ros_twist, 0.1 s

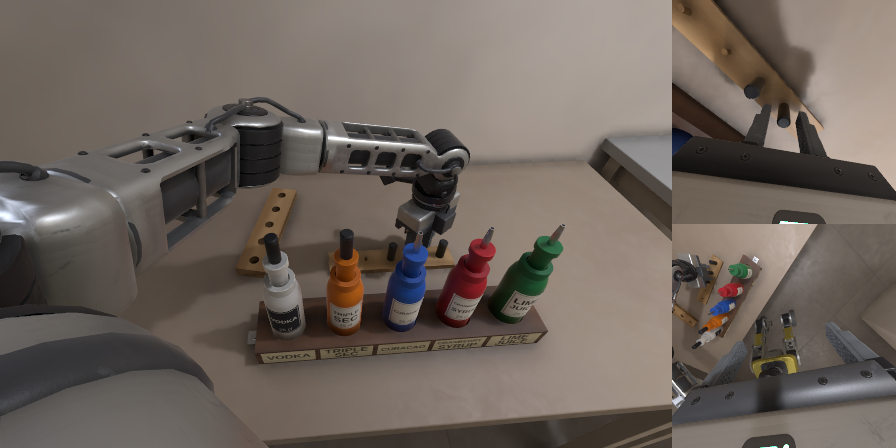R 372 -159 1302, 0 0 -100, 0 -100 0, 110. L 540 165 824, 0 0 -100, 97 -25 0, 36. Base. Head 36 45. Camera 106 48 1306, 57 42 -71, 59 -81 0

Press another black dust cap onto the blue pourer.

right_twist: {linear: {x: 0.000, y: 0.000, z: 0.000}, angular: {x: 0.00, y: 0.00, z: 0.00}}
right_gripper: {position: 0.110}
left_twist: {linear: {x: 0.000, y: 0.000, z: 0.000}, angular: {x: 0.00, y: 0.00, z: 0.00}}
left_gripper: {position: 0.000}
cmd_vel: {linear: {x: 0.000, y: 0.000}, angular: {z: 0.00}}
head: {pan: 0.00, tilt: 0.00}
